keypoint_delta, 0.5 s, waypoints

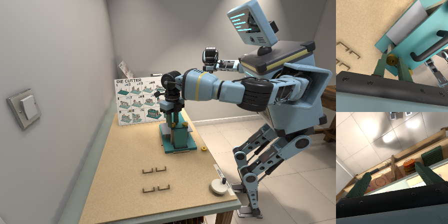R 294 317 1172, 0 100 0, -12 0 -99, 110. L 12 374 647, 0 100 1, 75 0 67, 27. Base. Camera 1359, -1 43 90, 100 3 0

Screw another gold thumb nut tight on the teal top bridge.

L500504499489500491509499509 B500500500
